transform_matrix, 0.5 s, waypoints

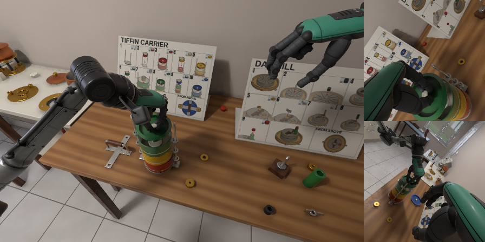R 426 -220 350, 4 25 -97, 17 95 26, 50, tips 15 14 124, 23 79 125, 6 79 125, -10 40 66, -21 39 59. L 438 75 187, 4 5 -100, -72 69 0, 8, tips 15 -34 125, 24 -52 126, 6 -61 125, -10 -43 56, -22 -42 51. Base. Head 0 42. Camera 112 0 542, 70 0 -72, 0 -100 0
right matrix: -0.985 0.167 0.038 0.426 0.171 0.952 0.255 -0.220 0.007 0.257 -0.966 0.350; gripper: 0.050; thumb: 0.015 0.014 0.124; index: 0.023 0.079 0.125; middle: 0.006 0.079 0.125; ring: -0.010 0.040 0.066; little: -0.021 0.039 0.059
left matrix: -0.692 -0.721 0.044 0.438 -0.719 0.693 0.049 0.075 -0.066 0.002 -0.998 0.187; gripper: 0.008; thumb: 0.015 -0.034 0.125; index: 0.024 -0.052 0.126; middle: 0.006 -0.061 0.125; ring: -0.010 -0.043 0.056; little: -0.022 -0.042 0.051
base: 0.000 0.000 0.000
head: 0.000 0.734

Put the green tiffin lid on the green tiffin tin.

right matrix: -0.985 0.166 0.037 0.426 0.170 0.952 0.255 -0.220 0.007 0.257 -0.966 0.350; middle: 0.006 0.080 0.125
left matrix: -0.693 -0.721 0.024 0.437 -0.720 0.693 0.023 0.076 -0.033 -0.001 -0.999 0.175; gripper: 0.000; thumb: 0.014 -0.042 0.122; index: 0.023 -0.051 0.125; middle: 0.006 -0.056 0.123; little: -0.021 -0.042 0.051
